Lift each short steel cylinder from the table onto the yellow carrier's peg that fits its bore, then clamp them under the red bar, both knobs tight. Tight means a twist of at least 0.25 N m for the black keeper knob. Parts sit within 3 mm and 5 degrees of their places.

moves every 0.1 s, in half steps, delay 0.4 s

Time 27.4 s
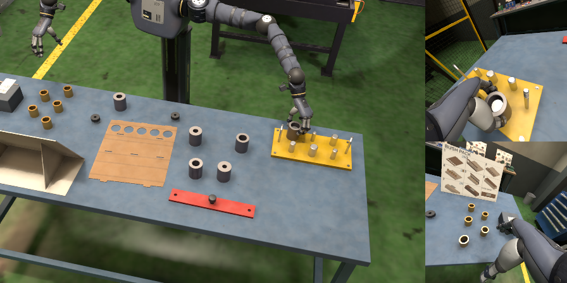C546 R326793673524596483443500418096t515488623i521606624m504606625r487607622l472604602e310761779 L602824588477596483435499576048t514486624i524424625m506422626r490457556l478458551e571760690

L499496502500498500500t501488499i500506499m500506499
Lt500501500i500499500m500499500
Lt500502500i499498500m500498500
Lt501502500i499497500m500497500
L499494502t501503500i500496500m500496500
L496474501500502500500t501510499i500487499m500488499r500502504l500502503
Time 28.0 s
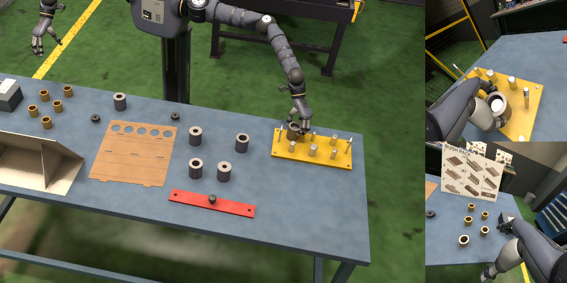C546 R326793673524596483443500418096t515488623i521606624m504606625r487607622l472604602e310761779 L602824588477596482435499576049t514486624i524424625m506422626r490457556l478458551e571760690

L488450503t500513500i500485500m501485500r500501503l500501503
L463434509t500509500i500490500m501491500r500502507l501502506
L434432515r500500504l501501503e515496544
L412444520500502500500r500501503
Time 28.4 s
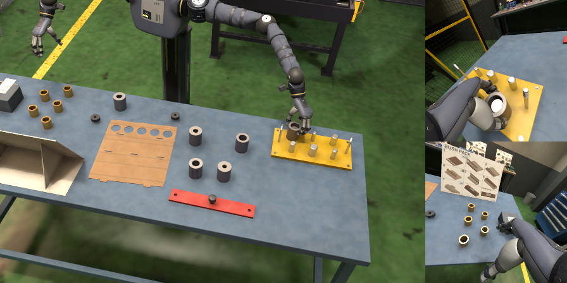C546 R326793673524596483443500418096t515488623i521606624m504606625r487607622l472604602e310761779 L601823588477596482435499576055t515489625i524420625m506418626r490457556l478458551e571760690

L402460521500506500500t500499500r500500502l500500502
L396478522500510500500r500500502
L392490523500514502500r500500502
L392494523500516502500r500500502l500500502
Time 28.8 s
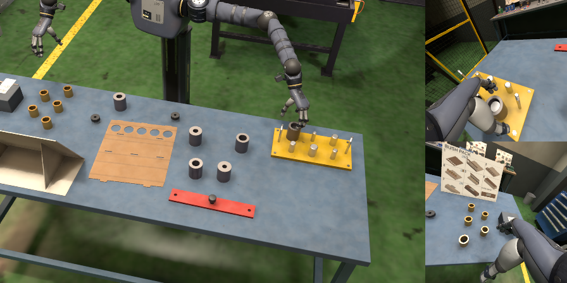C546 R326793673524596483443500418096t515488623i521606624m504606625r487607622l472604602e310761779 L594811590477596482435499576080t515501624i524407625m506406626r490459562l478460556e573759696

L392498523502518501500
L392500523502520501500r500501501e501502504
L390502524500520502500l501501501e500506498
L392500523500520502500e501508496
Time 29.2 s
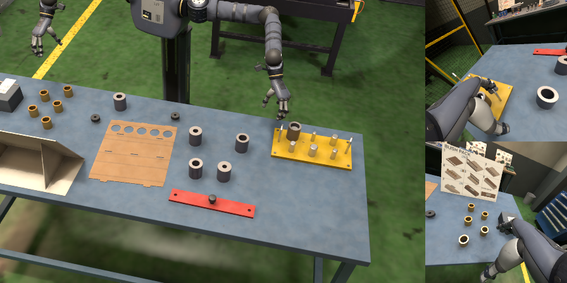C546 R326793673524596483443500418096t515488623i521606624m504606625r487607622l472604602e310761779 L572805595477596483440500580079t515500624i524407625m506406626r490459564l478460558e575757704

L392500523500522502500
L392500523500522502500
L392502523500522502500
L392498521500524502500
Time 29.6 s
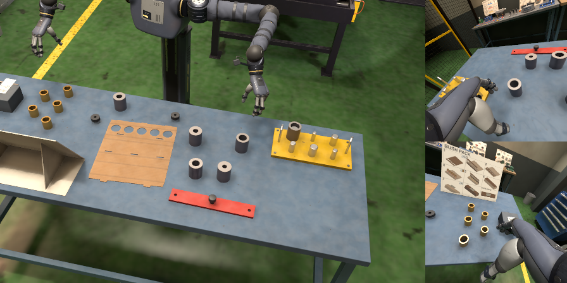C546 R326793673524596483443500418096t515488623i521606624m504606625r487607622l472604602e310761779 L545805601474596487453499588079t515500624i524407625m506406626r490460566l479461560e575757705

L394500523500524500500
L394500523500524500500
L392500523500524502500
L392500523500524502500
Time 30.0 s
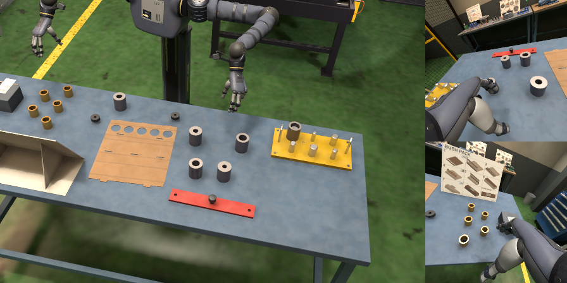C546 R326793673524596483443500418096t515488623i521606624m504606625r487607622l472604602e310761779 L525804605472595491466499594079t515500624i524407625m506406626r490460566l479461560e574757701

L392500523500524502500
L392498521499524502500
L394500521498522500500
L394500523500522500500
